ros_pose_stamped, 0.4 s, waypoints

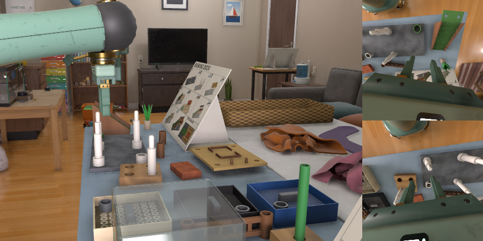R 430 83 174, 1 1 -100, 0 100 1, 40. L 516 417 230, 1 0 -100, 39 92 0, 40. Base. Camera 306 -917 360, 31 93 -21, 95 -32 0
right_pose: {position: {x: 0.4297, y: 0.0825, z: 0.1736}, orientation: {x: -0.001, y: 1.000, z: 0.003, w: 0.004}}
right_gripper: {position: 0.0399}
left_pose: {position: {x: 0.5162, y: 0.4167, z: 0.2301}, orientation: {x: 0.199, y: 0.980, z: -0.002, w: 0.003}}
left_gripper: {position: 0.0397}
base: {forward: 0.0000, left: 0.0000, turn_left: 0.000}

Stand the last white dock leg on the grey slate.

right_pose: {position: {x: 0.5242, y: -0.0522, z: 0.1498}, orientation: {x: -0.001, y: 1.000, z: 0.001, w: 0.003}}
right_gripper: {position: 0.0459}
left_pose: {position: {x: 0.5164, y: 0.4164, z: 0.2301}, orientation: {x: 0.199, y: 0.980, z: -0.001, w: 0.003}}
base: {forward: 0.0001, left: -0.0001, turn_left: 0.000}
